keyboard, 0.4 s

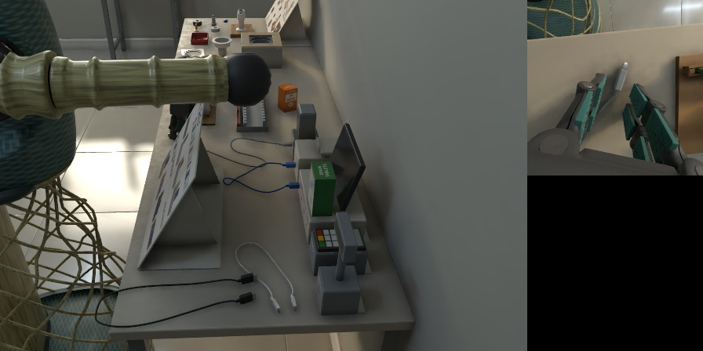R -262 827 1408, -16 98 7, 34 -1 94, 35. Base. Camera 853, 1 58 82, 100 -1 0

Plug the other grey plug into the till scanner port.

> f5 x29
